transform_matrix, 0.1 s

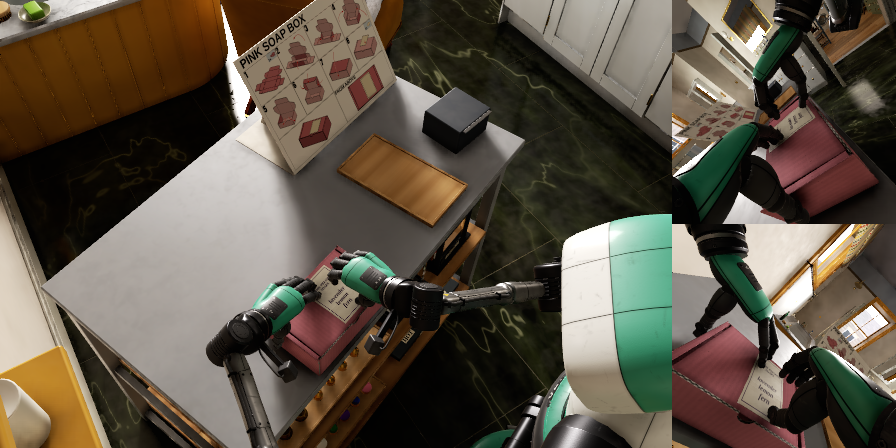R 542 -37 835, 37 -15 -92, 93 -3 38, 43, tips 16 17 124, 21 76 125, 4 75 125, -13 77 121, -27 78 109. L 594 58 804, 9 -30 -95, 1 95 -30, 96, tips 15 13 123, 21 -106 124, 4 -107 125, -12 -106 121, -28 -104 102. Base. Camera 173 475 1904, 36 -47 -81, -80 -60 -1
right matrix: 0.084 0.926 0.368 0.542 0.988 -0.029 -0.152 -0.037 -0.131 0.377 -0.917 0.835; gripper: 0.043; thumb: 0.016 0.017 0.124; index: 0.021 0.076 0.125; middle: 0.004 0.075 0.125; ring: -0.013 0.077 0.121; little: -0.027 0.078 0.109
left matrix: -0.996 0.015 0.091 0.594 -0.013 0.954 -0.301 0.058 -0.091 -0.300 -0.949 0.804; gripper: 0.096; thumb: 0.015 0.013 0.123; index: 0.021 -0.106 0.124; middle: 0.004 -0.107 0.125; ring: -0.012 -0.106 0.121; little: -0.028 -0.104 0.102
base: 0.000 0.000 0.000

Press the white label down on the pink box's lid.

right matrix: 0.083 0.928 0.363 0.544 0.989 -0.032 -0.146 -0.037 -0.124 0.371 -0.920 0.842; index: 0.021 0.075 0.125; ring: -0.012 0.077 0.121
left matrix: -0.997 0.011 0.079 0.594 -0.010 0.965 -0.262 0.060 -0.079 -0.262 -0.962 0.793; gripper: 0.089; middle: 0.005 -0.094 0.127; little: -0.028 -0.104 0.103
